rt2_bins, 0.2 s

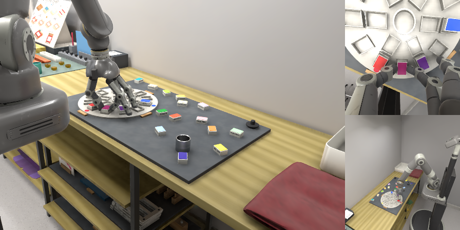R 461 162 47, 6 -4 -100, 44 -90 6, 21, tips 0 -24 176, 30 94 176, 0 20 177, -30 95 176. Base. Camera -212 -668 492, 72 56 -41, 63 -78 4

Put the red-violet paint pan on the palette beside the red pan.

0 128 128 128 128 128 128 245 128 126 129 128 128 128 128 131 129 128 128 128 128 128 128
